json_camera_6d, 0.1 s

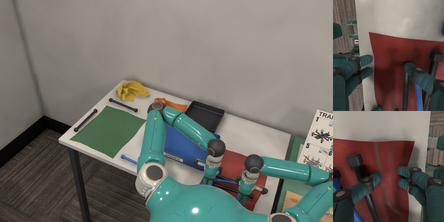R 320 382 1363, -5 77 63, -47 54 -70, 27, tips 0 -22 145, 12 23 146, -12 23 146. L 183 323 1391, -4 77 64, 43 -56 71, 52, tips 0 35 145, 12 -34 146, -12 -34 147. Base. Camera 1163, 5 -77 -64
{"right": {"position": [0.320, 0.382, 1.363], "rotation": [0.883, 0.330, -0.333, -0.466, 0.541, -0.700], "gripper": 0.027, "thumb": [0.000, -0.022, 0.145], "index": [0.012, 0.023, 0.146], "middle": [-0.012, 0.023, 0.146]}, "left": {"position": [0.183, 0.323, 1.391], "rotation": [-0.901, -0.308, 0.307, 0.432, -0.561, 0.706], "gripper": 0.052, "thumb": [0.000, 0.035, 0.145], "index": [0.012, -0.034, 0.146], "middle": [-0.012, -0.034, 0.147]}, "base": [0.000, 0.000, 0.000]}

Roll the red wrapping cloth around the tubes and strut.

{"right": {"position": [0.322, 0.382, 1.366], "rotation": [0.883, 0.329, -0.333, -0.466, 0.543, -0.699], "gripper": 0.019, "thumb": [0.000, -0.017, 0.145], "index": [0.012, 0.018, 0.146], "middle": [-0.012, 0.018, 0.146]}, "left": {"position": [0.183, 0.323, 1.392], "rotation": [-0.901, -0.308, 0.307, 0.432, -0.561, 0.706], "gripper": 0.053, "thumb": [0.000, 0.035, 0.145], "index": [0.012, -0.034, 0.146], "middle": [-0.012, -0.034, 0.147]}, "base": [0.000, 0.000, 0.000]}
